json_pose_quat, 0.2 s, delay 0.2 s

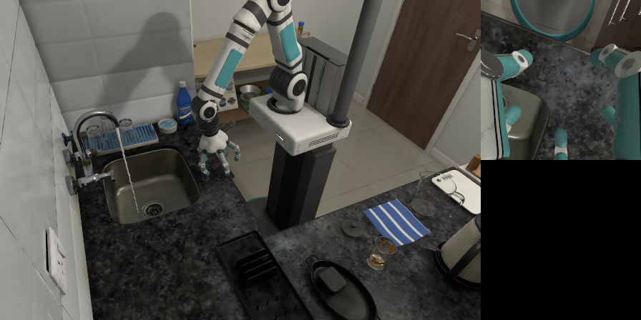R 389 71 998, -21 5 -98, 61 79 -9, 111, tips 0 -63 146, 60 -20 147, 37 52 147, -38 52 146, -60 -19 147. Base. Camera 797 886 1804, -39 -64 -66, -87 49 5
{"arm": {"position": [0.389, 0.071, 0.998], "rotation": [0.106, -0.325, -0.940, 0.011], "gripper": 0.111, "thumb": [0.000, -0.063, 0.146], "index": [0.060, -0.020, 0.147], "middle": [0.037, 0.052, 0.147], "ring": [-0.038, 0.052, 0.146], "little": [-0.060, -0.019, 0.147]}, "base": [0.000, 0.000, 0.000]}

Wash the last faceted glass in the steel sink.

{"arm": {"position": [0.333, 0.178, 0.988], "rotation": [0.167, -0.296, -0.940, -0.031], "gripper": 0.112, "index": [0.061, -0.020, 0.147], "middle": [0.038, 0.052, 0.147], "little": [-0.061, -0.020, 0.147]}}
